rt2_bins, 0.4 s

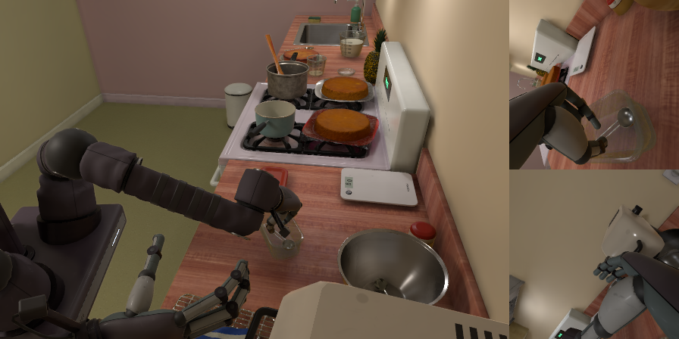R 509 -314 332, 43 89 13, 90 -43 -3, 114, tips 15 -24 137, 21 109 141, 4 109 141, -13 110 136, -28 111 118. L 642 50 49, -22 29 -93, -80 -61 0, 5, tips 15 -26 140, 15 -56 140, 7 -38 66, -9 -36 58, -23 -35 52. Camera 597 -685 721, -1 83 -56, 100 -1 -3

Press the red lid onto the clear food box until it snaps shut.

0 128 128 128 128 128 128 0 128 128 128 128 128 128 128 128 128 128 128 128 128 128 128 128 135 159 110 117 114 242 128 128 128 128 127 128 128 129 136 128 131 135 129 130 134
